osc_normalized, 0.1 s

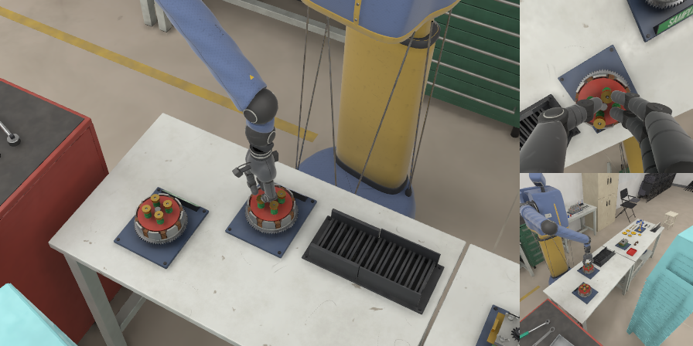R 651 89 140, 0 -1 -100, -39 -92 1, 13, tips 0 -18 177, 15 17 178, -15 17 178. Base. Camera 1534 888 1749, -46 -41 -79, -65 76 -3

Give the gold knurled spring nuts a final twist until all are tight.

[0.005, 0.001, -0.011, -0.001, 0.001, 0.092, 0.82, 0.000, 0.000, 0.000, 0.000, 0.000, 0.000, 0.000, 0.000, 0.000, 0.000, 0.000, 0.000]
